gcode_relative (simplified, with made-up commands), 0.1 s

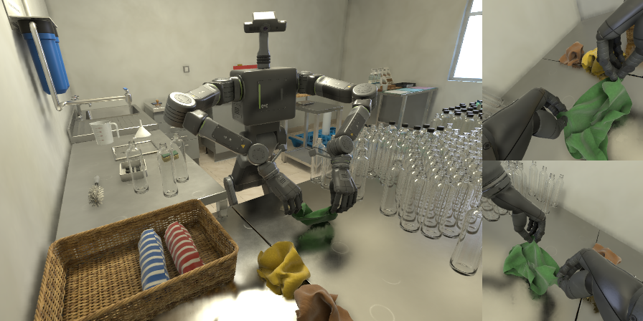R 495 -171 114, -7 26 -96, 97 25 0, 0, tips 14 46 122, 20 56 125, 4 54 125, -12 50 122, -27 52 110. L 539 -30 93, -5 -14 -99, -92 39 -1, 0, tips 16 -48 120, 22 -60 126, 4 -57 124, -13 -54 122, -28 -56 109. Base. Camera 1114 -633 604, -85 37 -38, 42 91 -4

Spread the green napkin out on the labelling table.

T1 G91 G1 X0.2 Y1.2 Z6.0 A-0.4 B0.0 C0.0 S0.0
T2 G91 G1 X-2.5 Y2.8 Z9.7 A-0.3 B0.0 C0.3 S0.0
T2 M100 (little) -0.1 1.0 0.0
